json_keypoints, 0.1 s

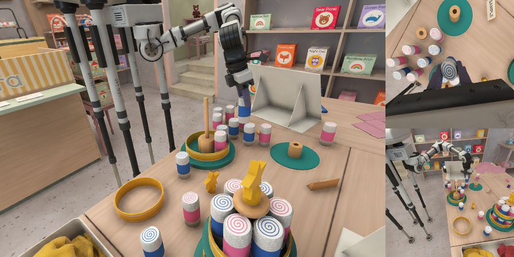R 727 -13 996, 18 20 -96, 76 -64 0, 33. Base. Camera 1027 -643 1274, -58 66 -49, 77 63 -6
{"arm": {"points": [706.0, -37.0, 1111.5, 707.0, 4.4, 995.8, 747.4, -29.7, 996.0]}, "base": [0.0, 0.0, 0.000]}

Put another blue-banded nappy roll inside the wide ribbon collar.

{"arm": {"points": [679.9, -77.6, 1105.7, 675.3, -38.3, 989.7, 718.3, -63.8, 990.2]}, "base": [-0.1, -0.1, 0.000]}
